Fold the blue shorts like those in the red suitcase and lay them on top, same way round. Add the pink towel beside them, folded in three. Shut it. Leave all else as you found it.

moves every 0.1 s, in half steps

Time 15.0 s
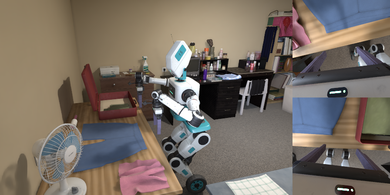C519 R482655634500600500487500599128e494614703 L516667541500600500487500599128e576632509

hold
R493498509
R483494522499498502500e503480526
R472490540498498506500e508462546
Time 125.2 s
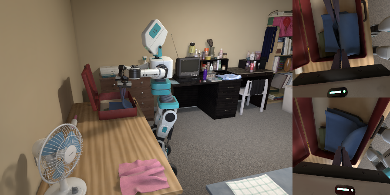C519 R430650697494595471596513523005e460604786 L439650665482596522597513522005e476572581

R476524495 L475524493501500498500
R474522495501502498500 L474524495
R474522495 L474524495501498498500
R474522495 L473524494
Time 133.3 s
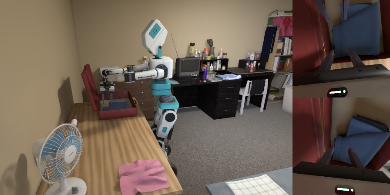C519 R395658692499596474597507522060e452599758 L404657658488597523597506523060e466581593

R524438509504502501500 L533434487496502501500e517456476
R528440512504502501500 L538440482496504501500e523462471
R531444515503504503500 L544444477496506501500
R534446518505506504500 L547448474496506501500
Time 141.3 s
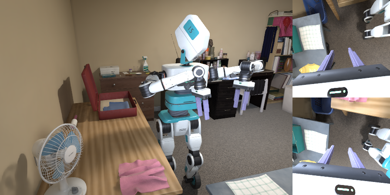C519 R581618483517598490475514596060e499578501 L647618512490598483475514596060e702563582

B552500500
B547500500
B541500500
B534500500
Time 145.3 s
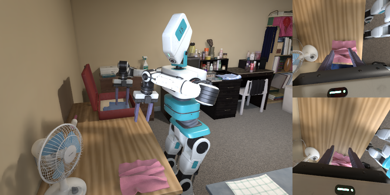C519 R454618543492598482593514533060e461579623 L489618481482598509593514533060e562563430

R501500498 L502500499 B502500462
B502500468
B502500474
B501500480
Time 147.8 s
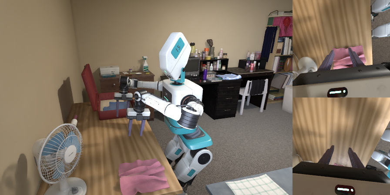C519 R451648555490598483596514522060e469607636 L480648490483598511596514523060e545591431

R500518500e501524498 L500518500e499526502
hold
L500500500
hold
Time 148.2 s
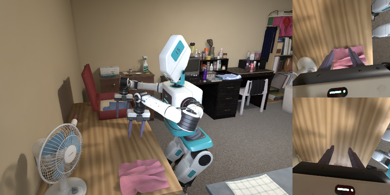C519 R451649555490598483596514522060e469609636 L479649490483598511596514523060e545594432

hold
hold
hold
Re502484507
Re505468512
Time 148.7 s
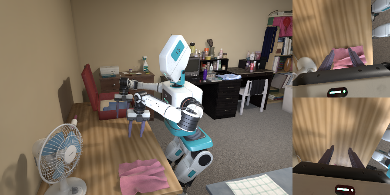C519 R451649555490598483596514522060e469608637 L479649490483598511596514523060e545594431

R501502496500500500540e504472507 L501502496500500500540
R507506483499500498540e499488489 L504504485501500498540
R516508465497500497540 L507508469499500498540
R526516447495500495540 L512514451499500496540
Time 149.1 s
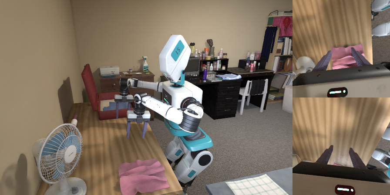C519 R453650551491598482597513522079e469605635 L480650486484598511597513522094e547596430

R532520432495500495540 L518516438499500496534
R534520426495500495529 L519516433499500496500
R534520426495498495500 L517518432499500496500
R531520428493498494500 L517518434498500493500
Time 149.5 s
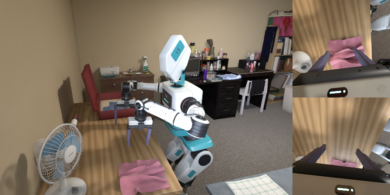C519 R461654536496598479597509522128e467607623 L484654472488599511597510522100e556601427

R531520428493500494500 L516516436498500493500
R533520428493500494500 L517516434497498495500
R534520426495500495500 L517518432497498495500
R533520428495500495500 L519518435500500494500
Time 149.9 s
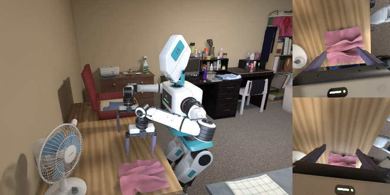C519 R468659520501597476597505522128e468609610 L488657457492599509597506523128e563605426

R533522428493498494500 L518518437500500494500
R531522428493498494500 L516520436497500495500
R531524430493500494500 L516524436497500495500
R530530432495500496500 L517534442
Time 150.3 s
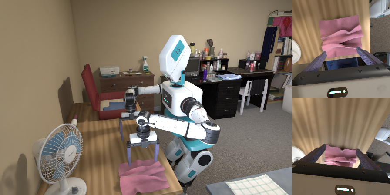C519 R475664504506596472597501523128e471613597 L492662443496600509597501522128e568607425

R529538435496500499500 L514542450499498498500
R525546441496500499500 L512552460
R520554445 L509560469499500498500
R517560449498500499500 L507564477
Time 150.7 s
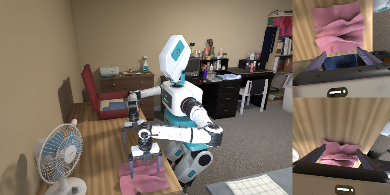C519 R481674490507595470597500523128e476618585 L495673434498600509597500523128e571610425

R517558455 L505564483
R514546465 L506550487
R509532476e514508479 L504534493
R503516488e505496489 L501518496
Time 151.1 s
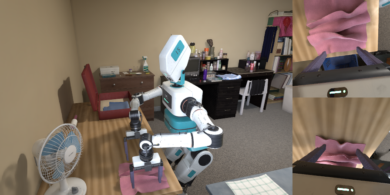C519 R484685482507595470597500523128e481622577 L496685431499600509597499523128e572612425

R499504496e500496500 Le502494501
hold
hold
hold
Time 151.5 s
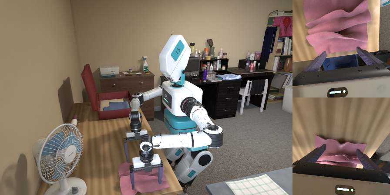C519 R484685482507595470597500523128e481621577 L496685431498600509597500523128e572611425

hold
R500502500 L500502500
R500504500e499490498 L500504500
R500508500e499486498 L500508500
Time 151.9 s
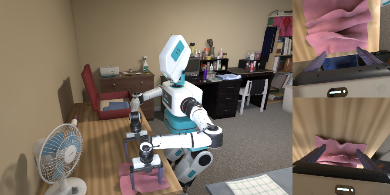C519 R484686482507595470597500523128e481621577 L496686431499600509597499523128e572612425

R500508500e500494500 L500510500
R502506501e500498500 L500510500
L500510500
L500506500
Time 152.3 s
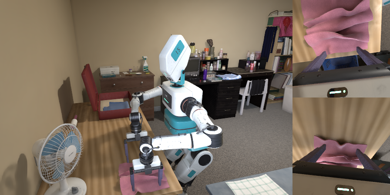C519 R484687482507595470597500523128e481620577 L496688431499600509597499523128e572611425

hold
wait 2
L500502500
R500502500 L500504500
L500508500
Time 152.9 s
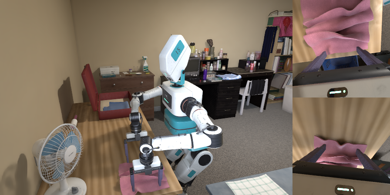C519 R484687482507595470597500523128e481620577 L496689431498600509597500523128e572611425

L500508500499500502500
R500500500 L500506500
hold
hold
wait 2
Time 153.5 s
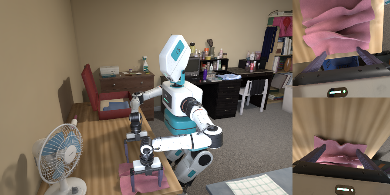C519 R484687482507595470597500523128e481620577 L496690431498600508597500523128e572612425

R500502500498500499500 L500502500
R499506502 L500504500
R499510502496500499500 L500506500
R500510500494500498500 L500508500
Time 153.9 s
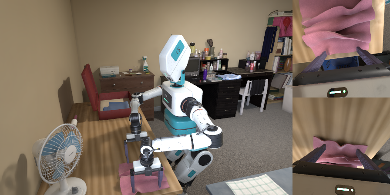C519 R484689482508594468597500523128e480621578 L496691431498600508597500523128e572612425

R498510501494500498500 L500508500
R499510502494500498500 L500506500
R499510502 L500506500
R499508502496500499500 L500506500
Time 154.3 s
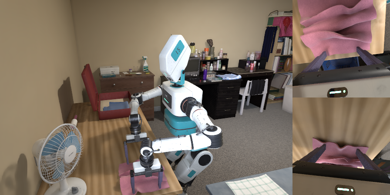C519 R484691482509593464597500523128e478623581 L496693431498600508597500523128e572612425

R500508500494500498500 L501508498
R500510500494500498500 L500508500
R499510502494500498500 L500506500
R500508500 L500506500
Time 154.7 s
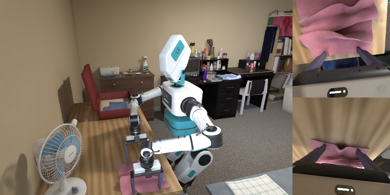C519 R484693482510591460597500523128e477625584 L496694431498600508597500523128e571612425

R500506500498500499500 L500506500501500498500
R500506500498500499500
hold
R500500500502500501500 L500502500
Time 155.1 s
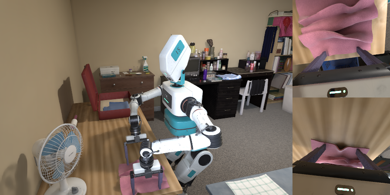C519 R484693482510591459597500523128e477626585 L496694431498600508597500523128e571612425

hold
L500502500
hold
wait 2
R498502506
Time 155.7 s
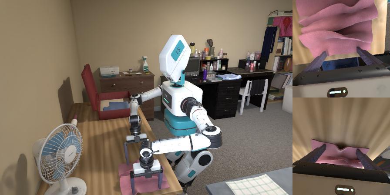C519 R484693483510591460597500523128e477626585 L496694431498600509597500523128e571612425

R497504512
R494504519 L500504500
R494504527
R492502535
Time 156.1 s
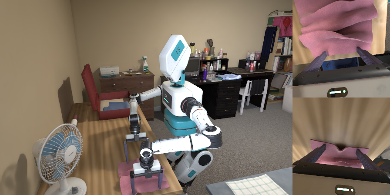C519 R483693487509591459597500523128e475626589 L496694431498600509597500523128e571612425

R491502539
R490504541
R490504541
R490502543
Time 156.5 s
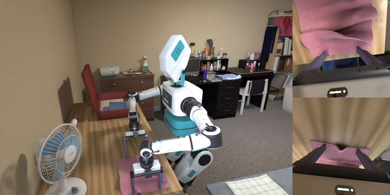C519 R481693496509591459597500523128e472626597 L496694431498600509597500523128e571612425

R490504543
R490504543
R490504541
R490504543
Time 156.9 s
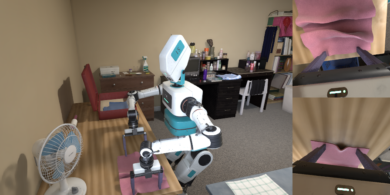C519 R479693505509591459597500523128e469625606 L496694431498600509597500523128e571612425

R490504543
R490504543
R490504543
R490504543
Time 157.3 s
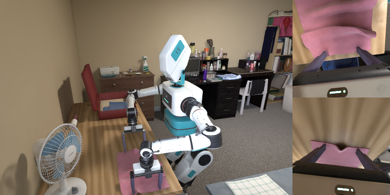C519 R477693514509591459597500523128e468625615 L496694431498600509597500523128e571612425

R490504543
R490504543
R490504541
R492504535
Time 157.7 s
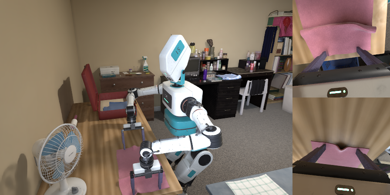C519 R475693523509591459597500523128e468625624 L496694431498600509597500523128e571612425

R496504530
R495504524
R495504517
R497504510
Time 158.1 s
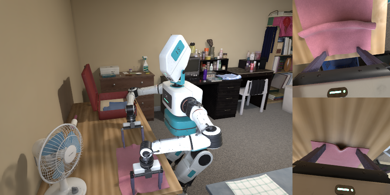C519 R474693527510591459597500523128e469625629 L496694431498600509597500523128e571612425

hold
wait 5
R498502506
R497502512
R495504517
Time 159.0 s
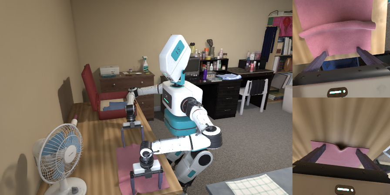C519 R473693528509591459597500523128e469625630 L496694431498600509597500523128e571612425

R496504522
R495502524
R493504523
R493504523
